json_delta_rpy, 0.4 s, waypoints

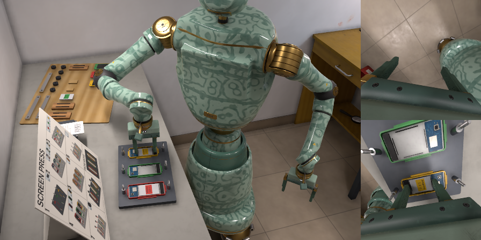R 436 -138 832, 0 0 -100, 60 -80 0, 58. L 83 407 528, 1 0 -100, 0 -100 0, 110. Base. Camera 1240 459 1744, -69 -38 -61, -48 87 0

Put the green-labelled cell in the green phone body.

{"right": {"position": {"x": -14.6, "y": -54.7, "z": 28.9}, "rotation": {"roll": 0.0, "pitch": -0.1, "yaw": -0.5}, "grip": 0.62}, "left": {"position": {"x": 0.0, "y": -0.1, "z": 0.1}}}
